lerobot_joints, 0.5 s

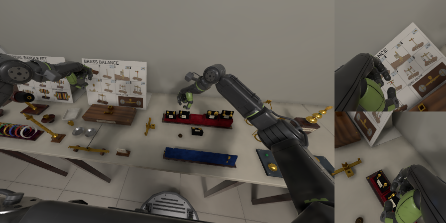R joints 68 22 -55 84 74 -82 26, 522 -22 142, -37 17 -92, 81 55 -22, 11, tips 17 28 106, 18 65 108, 7 44 74, -10 40 66, -22 40 59. L joints 19 80 2 109 78 -55 11, 502 412 270, 37 -7 -93, -91 17 -37, 6, tips 18 -32 106, 18 -63 108, 6 -43 74, -10 -40 66, -22 -40 59. Torso joints 444. Base. Camera 102 11 553, 68 7 -73, 11 -99 0
{"right_j1.pos": 68.0, "right_j2.pos": 22.5, "right_j3.pos": -55.4, "right_j4.pos": 83.5, "right_j5.pos": 73.9, "right_j6.pos": -82.4, "right_j7.pos": 25.5, "right_grip.pos": 12, "right_thumb_x.pos": 17.4, "right_thumb_y.pos": 28.3, "right_thumb_z.pos": 106.2, "right_index_x.pos": 17.8, "right_index_y.pos": 65.4, "right_index_z.pos": 108.2, "right_middle_x.pos": 6.6, "right_middle_y.pos": 43.7, "right_middle_z.pos": 73.7, "right_ring_x.pos": -10.1, "right_ring_y.pos": 40.5, "right_ring_z.pos": 65.9, "right_little_x.pos": -21.6, "right_little_y.pos": 39.6, "right_little_z.pos": 59.0, "left_j1.pos": 19.4, "left_j2.pos": 80.2, "left_j3.pos": 1.9, "left_j4.pos": 109.4, "left_j5.pos": 77.7, "left_j6.pos": -55.1, "left_j7.pos": 11.2, "left_grip.pos": 6, "left_thumb_x.pos": 17.5, "left_thumb_y.pos": -31.8, "left_thumb_z.pos": 106.2, "left_index_x.pos": 17.7, "left_index_y.pos": -62.5, "left_index_z.pos": 108.1, "left_middle_x.pos": 6.4, "left_middle_y.pos": -43.1, "left_middle_z.pos": 73.8, "left_ring_x.pos": -9.6, "left_ring_y.pos": -40.2, "left_ring_z.pos": 66.0, "left_little_x.pos": -21.7, "left_little_y.pos": -39.5, "left_little_z.pos": 59.3, "t1.pos": 443.7, "forward.pos": 0.0, "left.pos": 0.0, "turn_left.pos": 0.0}

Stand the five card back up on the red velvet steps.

{"right_j1.pos": 67.3, "right_j2.pos": 25.9, "right_j3.pos": -52.6, "right_j4.pos": 87.2, "right_j5.pos": 81.4, "right_j6.pos": -84.3, "right_j7.pos": 9.5, "right_grip.pos": 12, "right_thumb_x.pos": 17.3, "right_thumb_y.pos": 28.3, "right_thumb_z.pos": 106.1, "right_index_x.pos": 18.0, "right_index_y.pos": 65.7, "right_index_z.pos": 108.1, "right_middle_x.pos": 6.6, "right_middle_y.pos": 43.7, "right_middle_z.pos": 73.8, "right_ring_x.pos": -10.1, "right_ring_y.pos": 40.5, "right_ring_z.pos": 66.1, "right_little_x.pos": -21.4, "right_little_y.pos": 39.6, "right_little_z.pos": 59.0, "left_j1.pos": 19.4, "left_j2.pos": 80.2, "left_j3.pos": 1.9, "left_j4.pos": 109.3, "left_j5.pos": 77.7, "left_j6.pos": -55.1, "left_j7.pos": 11.2, "left_grip.pos": 6, "left_thumb_x.pos": 17.5, "left_thumb_y.pos": -31.9, "left_thumb_z.pos": 106.2, "left_index_x.pos": 17.7, "left_index_y.pos": -62.3, "left_index_z.pos": 108.0, "left_middle_x.pos": 6.3, "left_middle_y.pos": -43.5, "left_middle_z.pos": 73.4, "left_ring_x.pos": -9.6, "left_ring_y.pos": -40.4, "left_ring_z.pos": 65.3, "left_little_x.pos": -20.7, "left_little_y.pos": -39.4, "left_little_z.pos": 58.5, "t1.pos": 443.7, "forward.pos": -0.1, "left.pos": 0.0, "turn_left.pos": 0.0}
